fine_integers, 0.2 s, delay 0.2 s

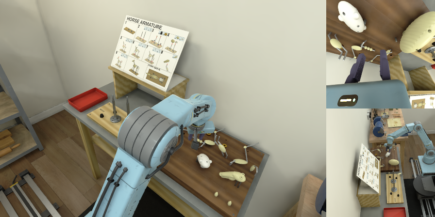R 590 31 137, 12 12 -99, -70 71 0, 36. Base. Camera 65 -192 714, 64 46 -61, 62 -78 6
58952,3122,13692,-11352,27556,908,3644,0,0,0

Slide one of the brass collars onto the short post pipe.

67237,-1487,13587,-11649,28260,427,3644,4,-13,0
